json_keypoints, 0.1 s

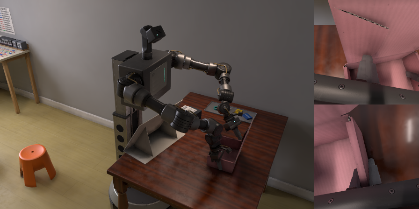R 622 -115 18, 32 1 -95, 4 -100 0, 10. L 669 71 131, 67 -24 -70, -33 -94 0, 0. Base. Camera 922 -1431 1184, -42 76 -50, 87 49 1
{"right": {"points": [583.4, -116.2, 131.7, 621.6, -99.6, 18.2, 622.9, -129.8, 18.3]}, "left": {"points": [589.0, 99.7, 215.0, 666.1, 61.9, 130.6, 672.8, 80.8, 130.6]}, "base": [0.0, 0.0, 0.000]}

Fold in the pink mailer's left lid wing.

{"right": {"points": [581.2, -116.1, 123.1, 622.1, -99.0, 10.6, 623.7, -128.5, 10.6]}, "left": {"points": [558.0, 110.3, 213.9, 635.1, 72.5, 129.4, 641.8, 91.3, 129.5]}}
